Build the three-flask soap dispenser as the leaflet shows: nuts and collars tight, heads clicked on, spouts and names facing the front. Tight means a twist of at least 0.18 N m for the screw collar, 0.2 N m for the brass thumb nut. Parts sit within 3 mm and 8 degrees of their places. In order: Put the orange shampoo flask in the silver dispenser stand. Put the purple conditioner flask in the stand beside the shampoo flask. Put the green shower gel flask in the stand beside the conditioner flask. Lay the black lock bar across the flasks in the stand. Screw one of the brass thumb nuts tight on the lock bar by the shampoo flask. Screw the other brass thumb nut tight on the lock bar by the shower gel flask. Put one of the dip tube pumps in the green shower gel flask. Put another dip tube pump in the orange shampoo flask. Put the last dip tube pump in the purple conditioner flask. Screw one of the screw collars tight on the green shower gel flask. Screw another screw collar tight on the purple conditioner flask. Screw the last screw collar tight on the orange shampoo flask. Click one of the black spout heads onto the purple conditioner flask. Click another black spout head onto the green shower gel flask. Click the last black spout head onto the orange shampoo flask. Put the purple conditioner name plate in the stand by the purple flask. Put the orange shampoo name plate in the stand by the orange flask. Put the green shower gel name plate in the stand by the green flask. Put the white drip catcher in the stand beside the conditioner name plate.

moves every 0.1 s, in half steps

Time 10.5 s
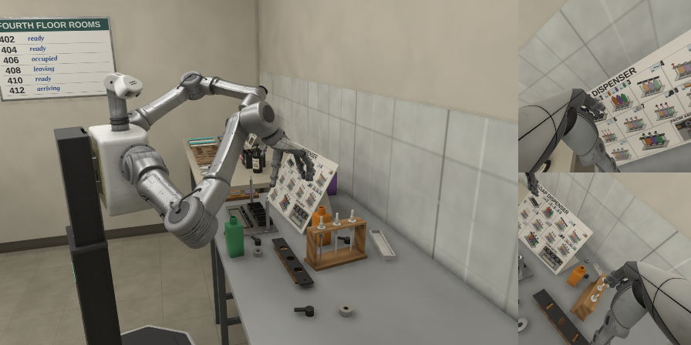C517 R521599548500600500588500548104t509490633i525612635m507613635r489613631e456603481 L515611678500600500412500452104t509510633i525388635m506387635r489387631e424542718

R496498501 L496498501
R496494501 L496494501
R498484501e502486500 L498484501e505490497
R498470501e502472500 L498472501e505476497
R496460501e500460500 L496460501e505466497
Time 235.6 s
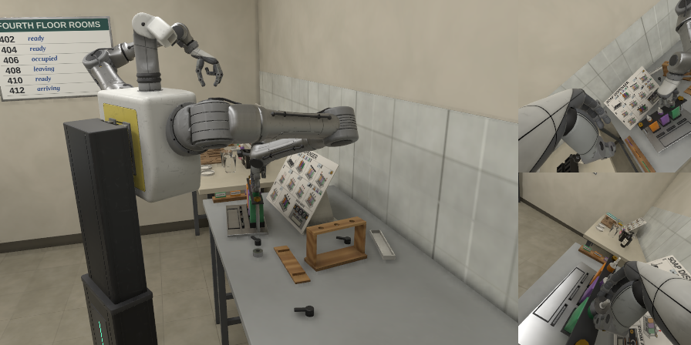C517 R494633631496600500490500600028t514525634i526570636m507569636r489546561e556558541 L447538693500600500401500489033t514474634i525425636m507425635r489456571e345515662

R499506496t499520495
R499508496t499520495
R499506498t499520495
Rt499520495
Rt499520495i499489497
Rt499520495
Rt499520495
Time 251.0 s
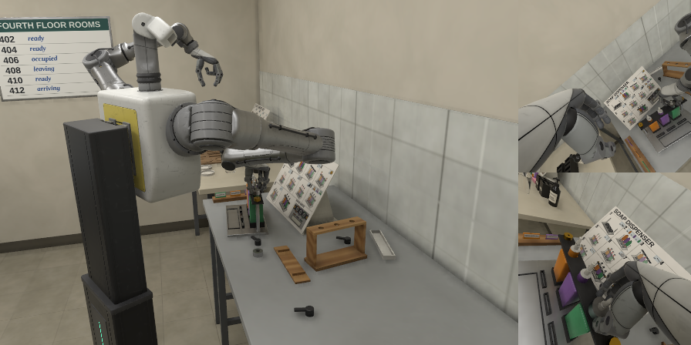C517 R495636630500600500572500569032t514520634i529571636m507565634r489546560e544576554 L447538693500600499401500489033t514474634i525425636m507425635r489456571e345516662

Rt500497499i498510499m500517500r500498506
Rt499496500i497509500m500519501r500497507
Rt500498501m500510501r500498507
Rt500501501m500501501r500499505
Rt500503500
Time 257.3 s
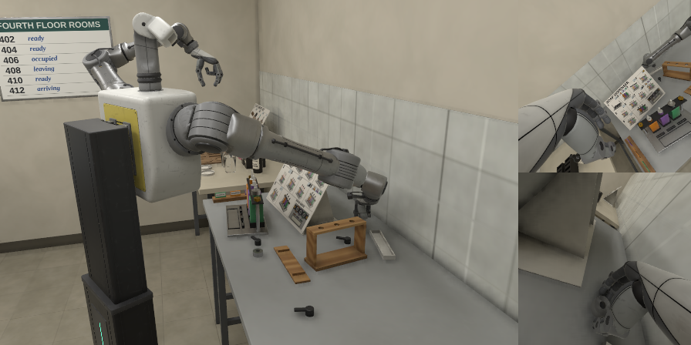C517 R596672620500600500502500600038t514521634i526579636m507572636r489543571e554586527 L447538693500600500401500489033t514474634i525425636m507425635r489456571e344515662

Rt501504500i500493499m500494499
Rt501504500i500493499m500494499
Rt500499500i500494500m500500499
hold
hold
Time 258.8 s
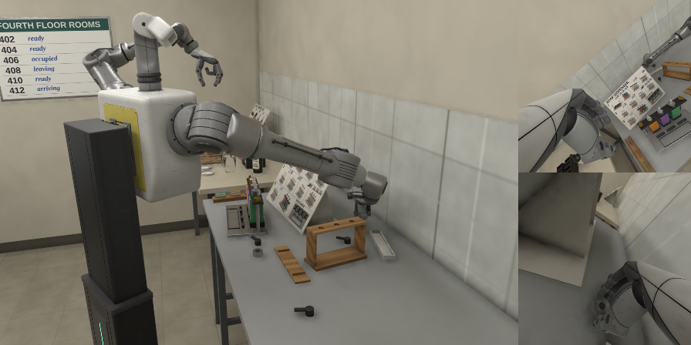C517 R596672620500600500502500600028t514524634i526569635m506568635r489544563e554586527 L447538693500600500401500489033t514474634i525425636m507425635r489456571e344515662

R495462497t501516496i499493498m500492497r500501498
R490432500t501516496r500501498
R483408504t501517496r500501499e529442474
R474390506t501519495i498492497m500490496r500502499
R471380507t501519495
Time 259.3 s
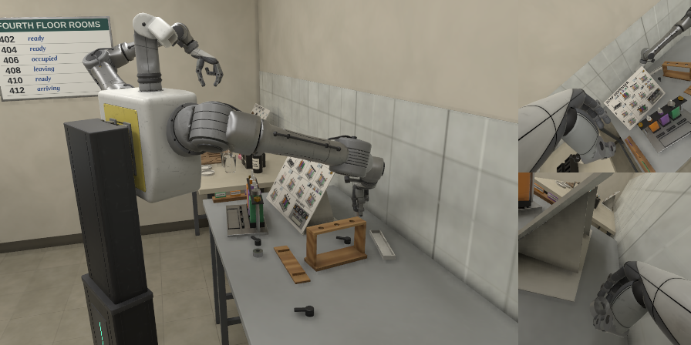C517 R594656621501600500502500600028t514524634i526569635m507568635r489545561e561574519 L447538693500600499401500489033t514474634i525425636m507425635r489456571e344516662

R471376507500498502500t501519495
R471376507t501519496e515434489
R469374509t501519496e512430493
R469374509t500519496e509434498
R471376507500498502500t500519496e504438499
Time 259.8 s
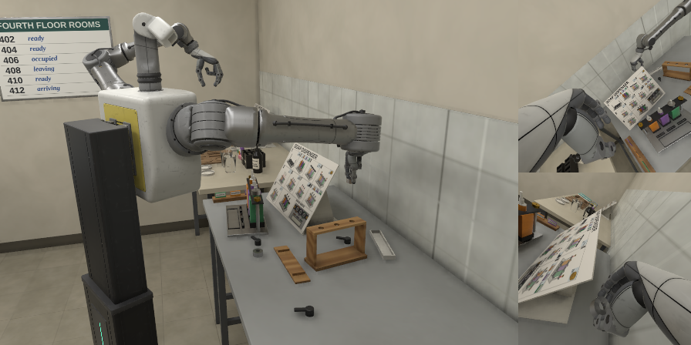C517 R585621624500600500502500600028t514524634i525569635m507568635r489547560e566556514 L447538693500600499401500489033t514474634i525425636m507425635r489456571e344515662

R471374507t500519496i499492498e503436505
R460382511500498500500t500519495e500442508
R444396517500496500500t500519495e497446514
R421424526t500519496
R399464535500496502500t500519496
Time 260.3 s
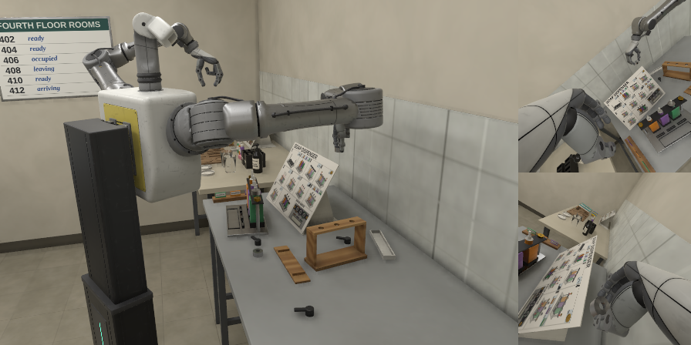C517 R572593629501600501499499600028t514525634i526569635m507568635r489547560e566540515 L447537693500600500401500489033t514474634i525425636m507425635r489456571e344515662

R385490540500496500500t500519496
R383498541500496500500t500519496
R383498541500494500500t500519495
R381498541t500519495e483502562
R381498539502494500500t500519495e477500567 Le507504506
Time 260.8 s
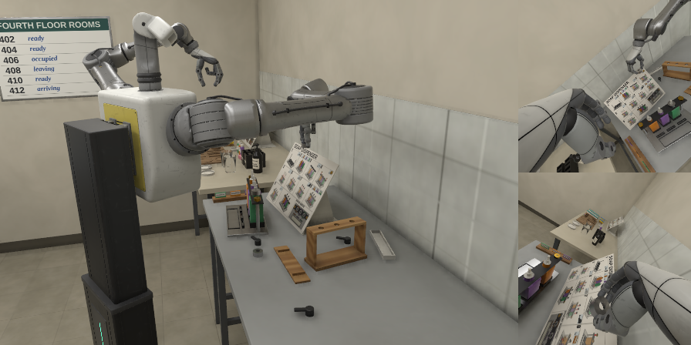C517 R544592639501600500496500600028t514525634i526569635m507568635r489547560e562540528 L447538693500600499401500489033t514474634i525425636m507425635r489456571e344515662

R381500539t500519496
R388520536500496500500t499519496
R399546535500496500500t499519496
R413574528502496500500t499519496
R424588524502496500500t499519495
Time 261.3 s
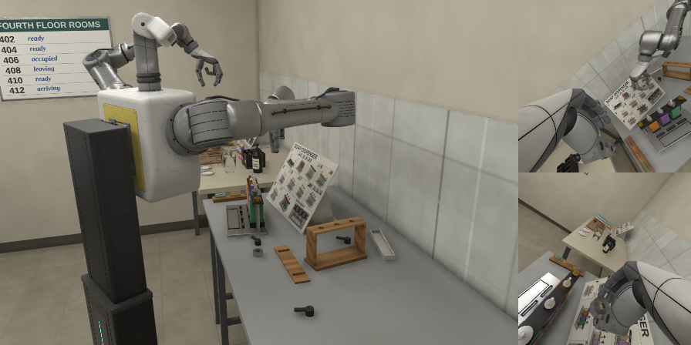C517 R512601650501600500492500600028t514525634i526569635m507568635r489547560e555548545 L447538693500600499401500489033t514474634i525425636m507425635r489456571e345516662

R434586517t499519495e471562542
R441574506502498500500t499519495
R444556494t499519496
R449538483t499519496
R458524477t499519496
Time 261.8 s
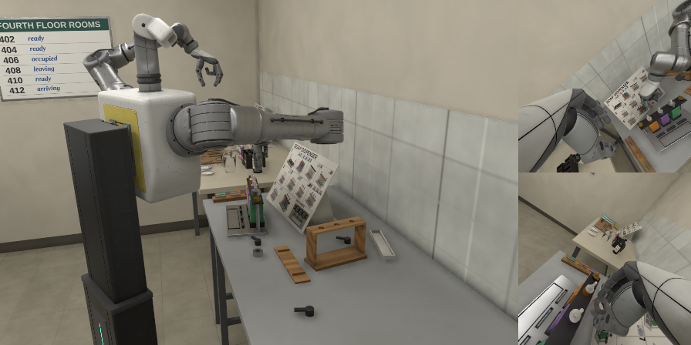C517 R496619652501600501490499600028t514524634i526569635m507568635r489547560e549562552 L447538693500600499401500489033t514474634i525425636m507425635r489456571e345516662

R470514480t499519495
R483508487t499519495
Rt499519495
Rt499519495i499492498
Rt499519495
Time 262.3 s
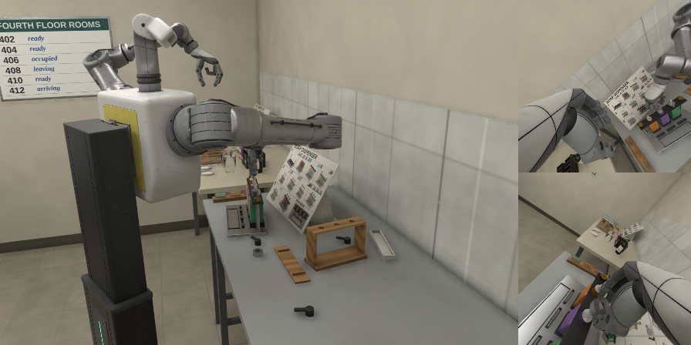C517 R492622650501600501490499599028t514525634i526569635m507568635r489547560e548565553 L447538693500600500401500489033t514474634i525425636m507425635r489456571e345516662

Rt499518495
Rt499518496
Rt499518496
R501498494t499519496
Rt498519496
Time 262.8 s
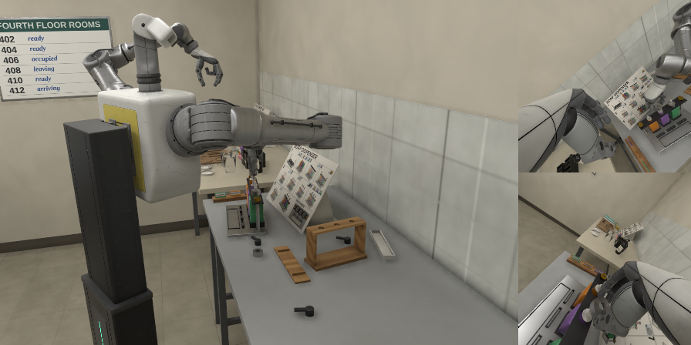C517 R492621649501600501490499599028t514524634i526569635m507568635r489547560e549564552 L447538693500600500401500489033t514474634i525425636m507425635r489456571e345516662

Rt498519496
Rt498519495m499489495
Rt498519495
R499502498t498519495
R499514496t498519496
R499528496500500498500t498519496m500490496
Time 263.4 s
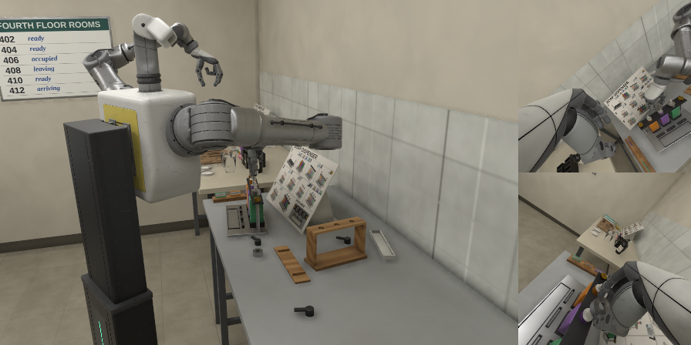C517 R492623649501600501490499599028t514524634i526569635m506567635r489547560e548566552 L447538693500600500401500489033t514474634i525425636m507425635r489456571e345516662

R499536496t498519495
R499534498500500498500t498519495i499493498
R499528498t498519495
R499518496t498519495
R499508496t498519496
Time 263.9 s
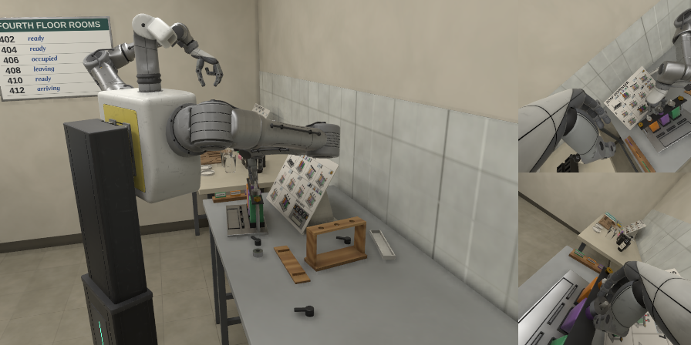C517 R492631649502600501490499599028t514524634i526569635m507567635r489547560e547571552 L447538693500600500401500489033t514474634i525425636m507425635r489456571e345516662

Rt498519496
Rt498519496
Rt498519495
Rt498519495
Rt498519495
R500498498498500501500t498519495
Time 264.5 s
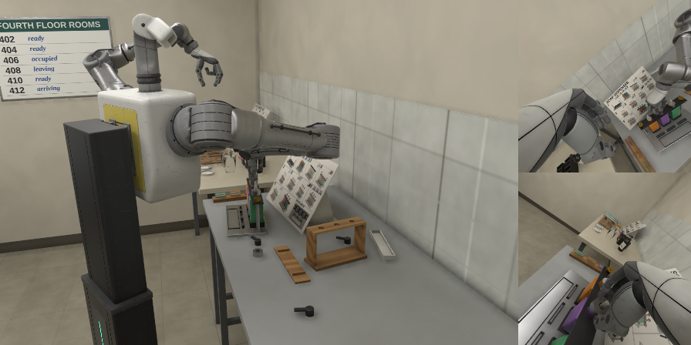C517 R492632649502600501490499599028t514524634i526569635m507567635r489547560e547572552 L447538693500600500401500489033t514474634i525425636m507425635r489456571e345516662

R500500498t498519496
R499502498t498519496
R501504496t497519496
R501502496t497519495
R500504498t497519495
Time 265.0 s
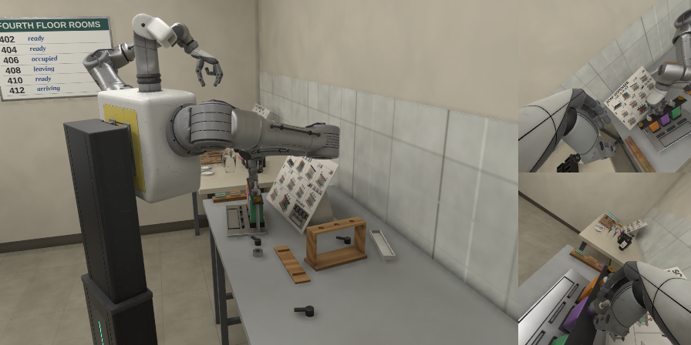C517 R492633649501600500490500599028t514524634i526569635m507567635r489547560e547572552 L447538693500600500401500489033t514474634i525425636m507425635r489456571e345516662

R499506498t497519495
R499506496t497519495
R499506496t497519495
Rt497519495e498498501
Rt497519495
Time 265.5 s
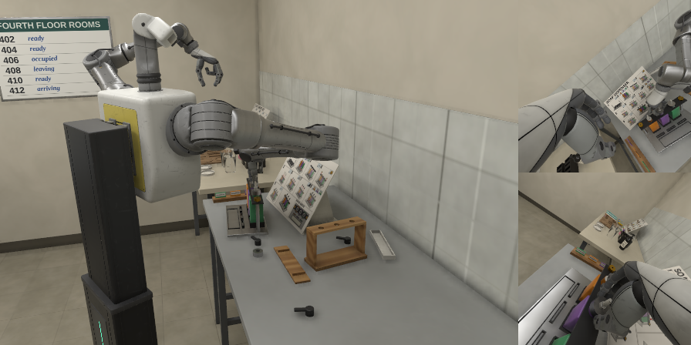C517 R492634649501600500490500599028t514524634i526569635m507567635r489547560e546573552 L447537693500600500401500489033t514474634i525425636m507425635r489456571e345516662

Rt497519496
Rt497519496
Rt498514497i499495499m500492497
R500500498501500502500t499505499i500498500m500497499
R499500496t500500499i500501500m500501500
R494502492t500499500
